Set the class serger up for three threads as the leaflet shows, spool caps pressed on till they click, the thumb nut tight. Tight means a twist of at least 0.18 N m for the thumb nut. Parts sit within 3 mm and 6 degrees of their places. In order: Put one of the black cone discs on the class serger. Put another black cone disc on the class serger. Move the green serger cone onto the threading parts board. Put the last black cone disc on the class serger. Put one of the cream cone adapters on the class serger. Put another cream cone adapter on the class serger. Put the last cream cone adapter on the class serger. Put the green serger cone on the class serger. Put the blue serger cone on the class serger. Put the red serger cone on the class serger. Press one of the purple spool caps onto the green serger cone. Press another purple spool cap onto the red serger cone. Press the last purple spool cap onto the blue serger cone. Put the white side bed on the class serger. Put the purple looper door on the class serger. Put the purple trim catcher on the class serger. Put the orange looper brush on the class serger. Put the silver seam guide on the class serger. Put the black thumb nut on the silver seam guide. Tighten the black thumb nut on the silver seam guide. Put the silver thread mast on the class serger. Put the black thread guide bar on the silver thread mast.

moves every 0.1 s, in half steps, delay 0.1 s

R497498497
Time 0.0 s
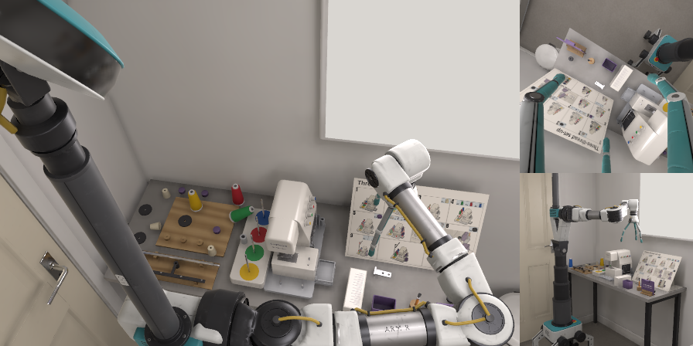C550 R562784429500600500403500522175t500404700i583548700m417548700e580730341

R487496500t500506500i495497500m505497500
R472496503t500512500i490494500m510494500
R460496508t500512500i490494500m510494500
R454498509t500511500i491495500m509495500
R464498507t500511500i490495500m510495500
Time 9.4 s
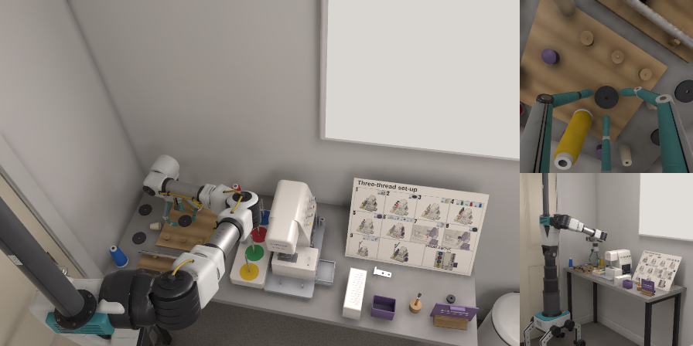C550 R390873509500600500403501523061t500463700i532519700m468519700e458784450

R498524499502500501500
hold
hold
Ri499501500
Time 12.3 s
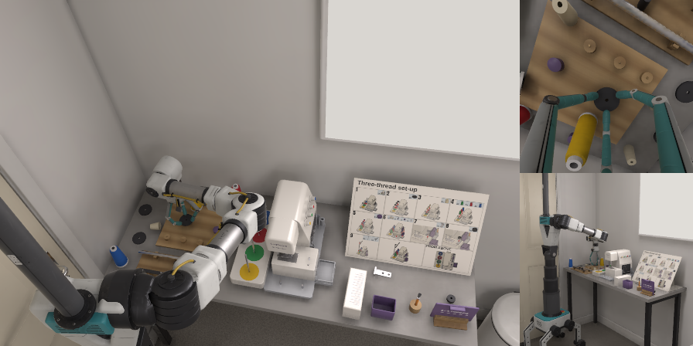C550 R393870505500600501404500528039t500475699i524514699m478513699e463784448

R595412430498538499500e610458450
R601408430498544499500e611452443
R605406434498548499500
R610406437498550499500
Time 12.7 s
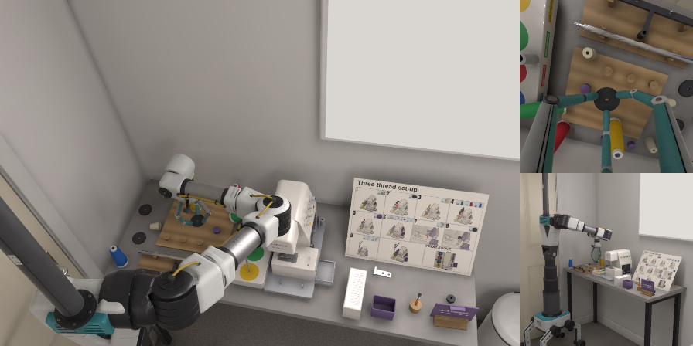C550 R409856494500600501412500548039t500475699i524514699m478513699e480778440

R613410440498552499500
R616416437497552500500
R618422434497550500500
R621428431498548499500
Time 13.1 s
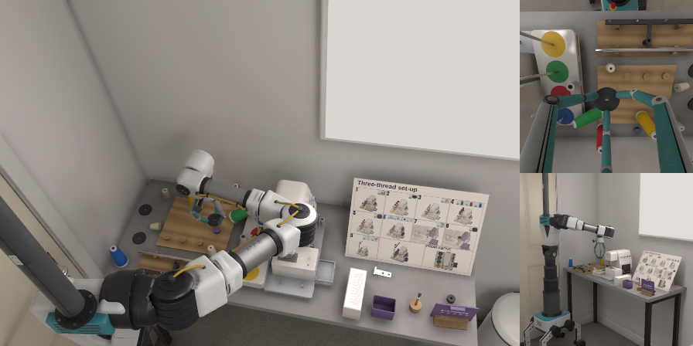C550 R428841484500600501430499572039t500475699i524514699m478513699e497770428

R622438426498544499500
R619450424498538499500
R608474428498528499500
R590496437498518499500
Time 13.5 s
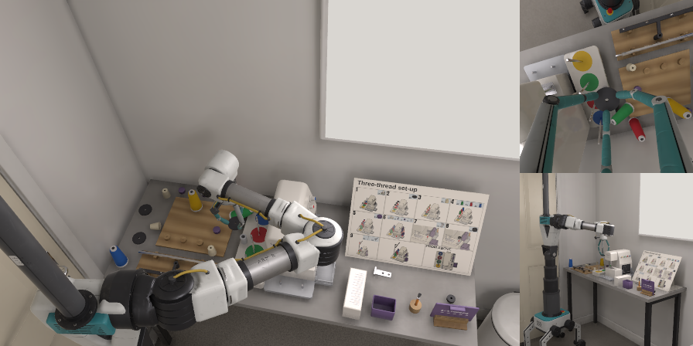C550 R449832473500600501450499587039t500475699i524514699m478513699e511763409

R559518455498510499500
R531530474
R512526489
hold
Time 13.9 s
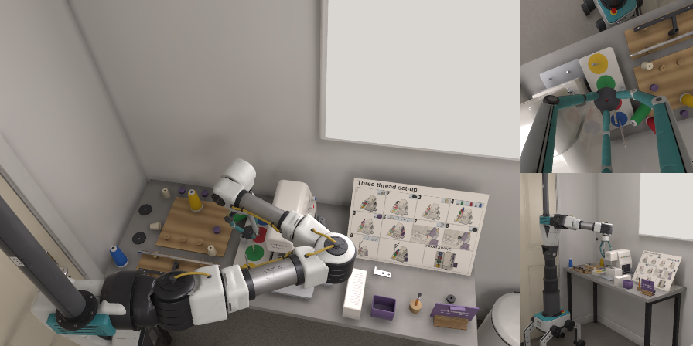C550 R459835466500600500455500589039t500475699i524514699m478513699e517760396

hold
hold
hold
R497500497
R497504497
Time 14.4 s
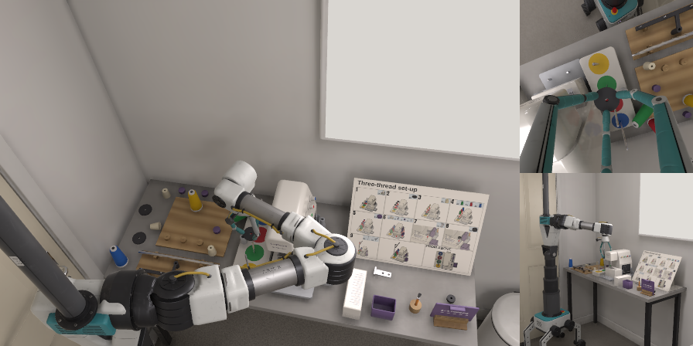C550 R459836465500600500455500589039t500475699i524514699m478513699e517760395

R495508496
R495510496
R497510497
hold
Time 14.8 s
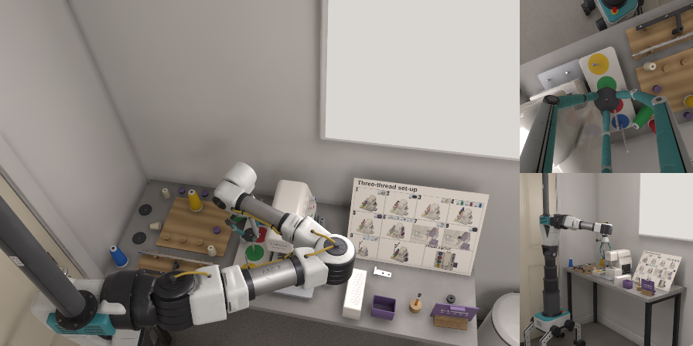C550 R459838465501600500455500589039t500475699i524514699m478513699e517761395

hold
hold
hold
R497516497
R497536497e502504494
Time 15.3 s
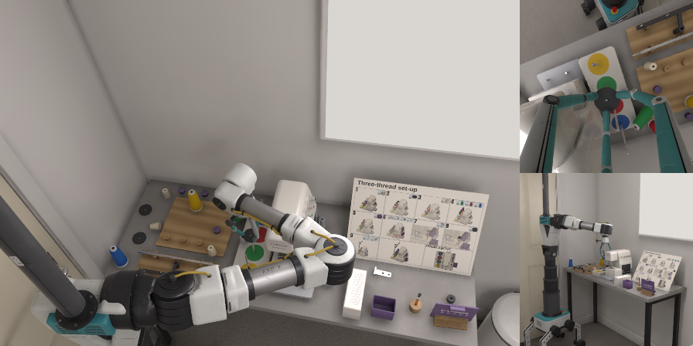C550 R459838465500600500455500589039t500475699i524514699m478513699e517761395

R497564497e500512497
R498582499
R497594497
R498596499
